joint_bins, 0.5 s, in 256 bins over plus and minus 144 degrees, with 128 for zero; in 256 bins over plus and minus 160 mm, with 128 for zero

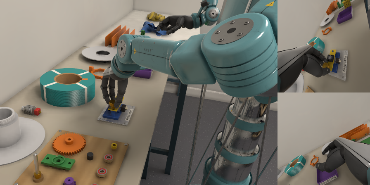R joints -45 95 -45 124 98 77 46, 241 -379 187, 67 63 -39, 68 -74 -2, 22, tips 15 21 124, 15 73 125, 6 44 74. L joints 54 26 -85 89 49 -41 10, 437 19 66, 0 0 -100, -53 85 1, 17, tips 14 -31 125, 21 -63 126, 4 -63 125. Torso joints 415. Base. Camera 443 686 450, -10 -88 -46, -99 7 9

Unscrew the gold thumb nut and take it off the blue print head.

128 128 128 128 128 128 128 60 128 128 128 128 128 128 128 128 128 114 116 141 130 90 95 177 6 129 128 128 128 128 128 128 128 128 129 128 128 128
